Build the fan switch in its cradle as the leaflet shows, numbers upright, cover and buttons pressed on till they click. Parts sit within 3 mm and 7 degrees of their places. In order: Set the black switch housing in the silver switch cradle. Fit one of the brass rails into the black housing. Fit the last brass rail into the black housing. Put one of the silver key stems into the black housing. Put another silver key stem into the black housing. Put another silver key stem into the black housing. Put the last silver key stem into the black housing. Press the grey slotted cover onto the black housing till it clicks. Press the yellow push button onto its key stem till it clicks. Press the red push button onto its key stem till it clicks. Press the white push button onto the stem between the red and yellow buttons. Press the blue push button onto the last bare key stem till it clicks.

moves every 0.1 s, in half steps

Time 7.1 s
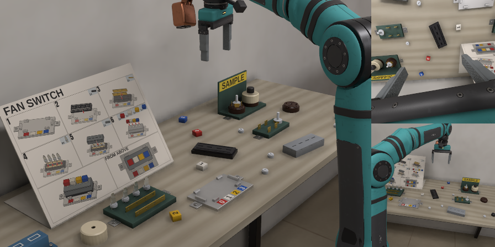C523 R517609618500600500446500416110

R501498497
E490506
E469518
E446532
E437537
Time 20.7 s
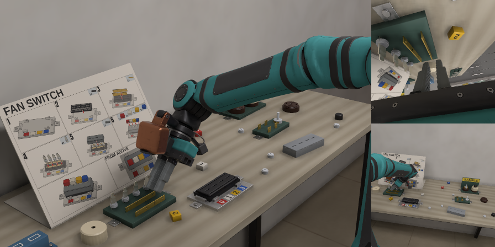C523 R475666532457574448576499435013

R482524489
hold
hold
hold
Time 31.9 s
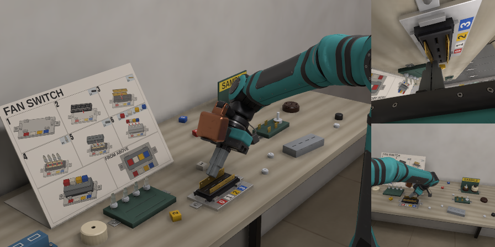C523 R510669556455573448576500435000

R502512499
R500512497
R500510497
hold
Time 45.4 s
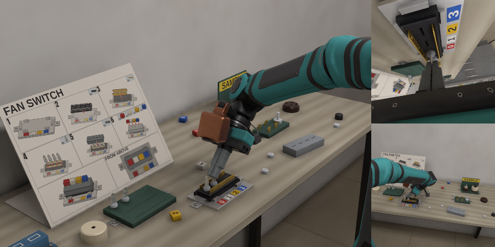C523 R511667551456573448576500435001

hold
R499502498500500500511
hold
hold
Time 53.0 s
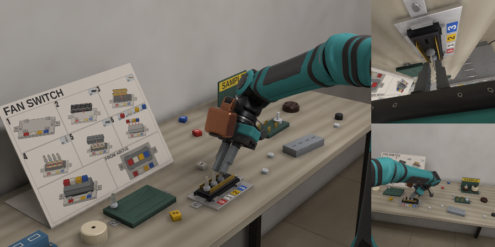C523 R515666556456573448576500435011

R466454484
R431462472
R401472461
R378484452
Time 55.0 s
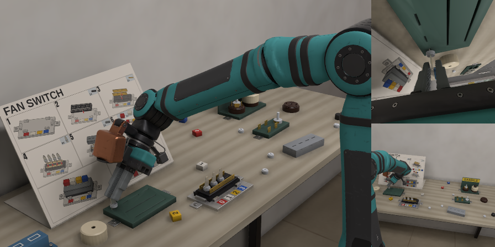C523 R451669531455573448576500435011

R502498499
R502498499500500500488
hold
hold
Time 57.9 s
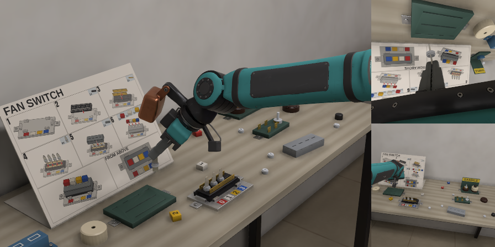C523 R476648545435573520470500404001

R544496519501554502500
R543496521500554500500
R544496521500554500500
R544498520500554500500
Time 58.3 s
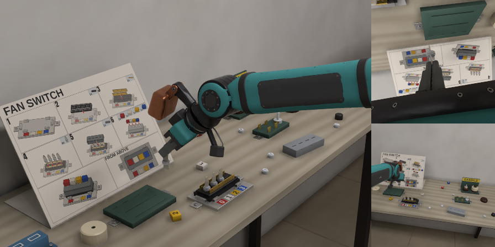C523 R482648548443573537445500416001

R545498520500554500500
R545496519501554502500
R546496519503554500500
R546496520503554500500
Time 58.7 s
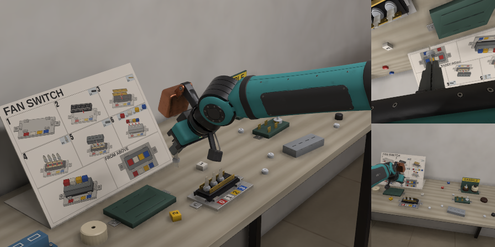C523 R489648551455573552424500435001

R546496521500556500500
R545496521500556500500
R545498519500556500500
R547498519500554500500
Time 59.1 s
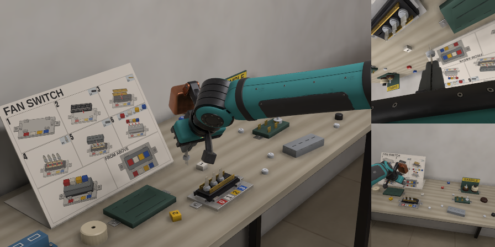C523 R496648554472573562409500459001

R547498519500554500500
R546496519500554500500
R547498518501554498500
R545498518502554499500
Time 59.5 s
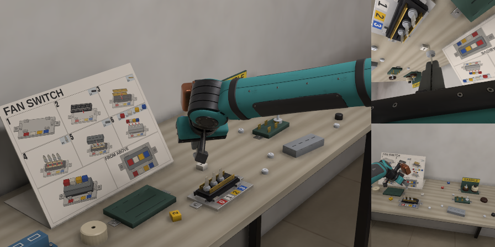C523 R502648557490573567401500486001

R546498516502554498500
R546498517500554500500
R547498516500554500500
R547498517500554500500
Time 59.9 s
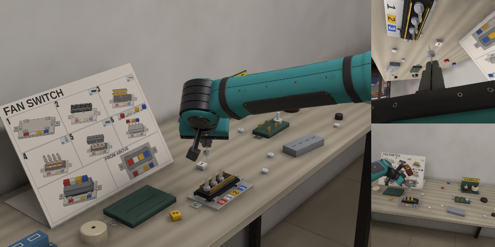C523 R509648559509573568401499514001

R546498515500554500500
R545498516500554498500
R545500516500554498500
R545506515499554498500
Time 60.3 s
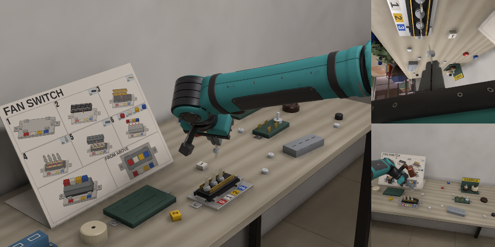C523 R516648562528573562409500541001

R545516514500554500500
R539542512500548500500
R531566510502538499500
R521574505501524497500
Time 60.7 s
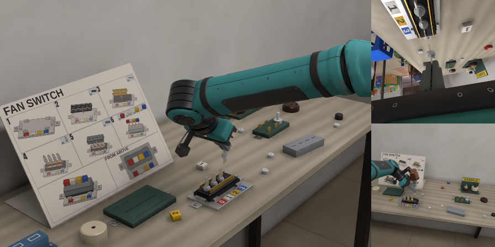C523 R521655564542573554421499562001

R514568502
R507544499500506500500
hold
hold
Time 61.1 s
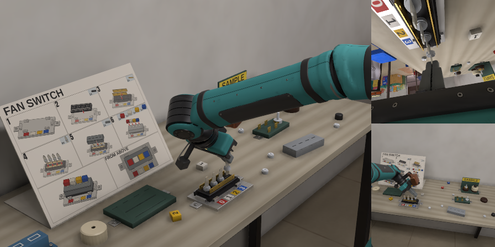C523 R523662564544573552424500565001

hold
hold
R501502502
R501506502
R503510500
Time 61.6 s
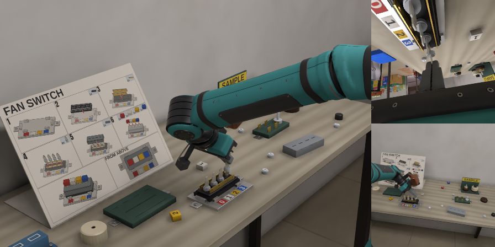C523 R523663565544573552424500565001

R502512499
R502516499
R502518499
R502520499
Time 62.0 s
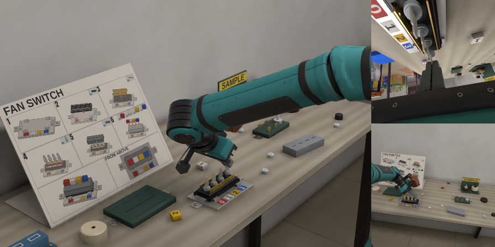C523 R523666564544573552424500565001

R502518499
R502512499
hold
hold
R502502499500500500511
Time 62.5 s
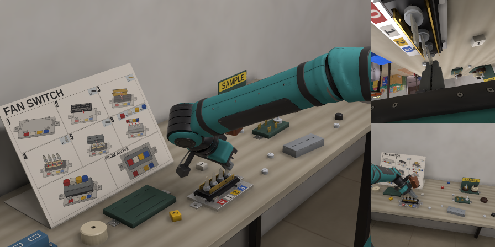C523 R523667564544573553424500565001

hold
hold
hold
R502496499
R500484500
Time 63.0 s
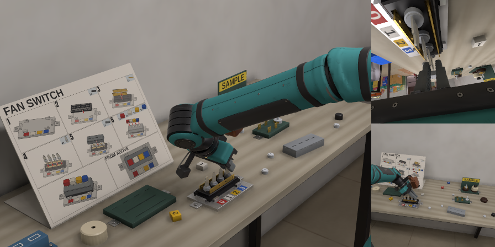C523 R523668564544573552424500565011

R504472502
R517464514500502500500
R539466530500504500500
R567474554500506500500
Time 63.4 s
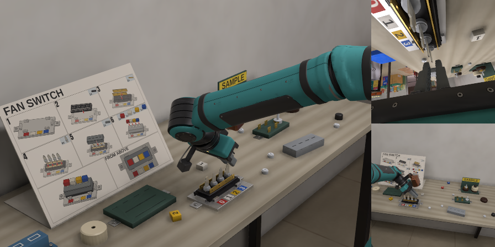C523 R524664565545573552424500565011

R591484575500508500500
R609490591500510500500
R619496600500512500500
R624496603500512500500
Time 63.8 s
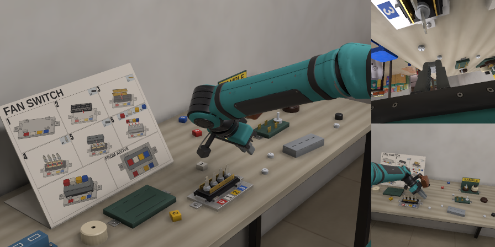C523 R539662578547573549427500569011

R626498604500512500540
R626496603501510499540
R625498604501510499540
R625498604501510499527
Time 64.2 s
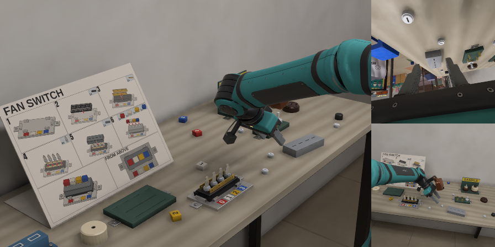C523 R557662594550574546432500573058

R623500603501512499500
R617508597501510499500
R606516586503510500500
R580528564
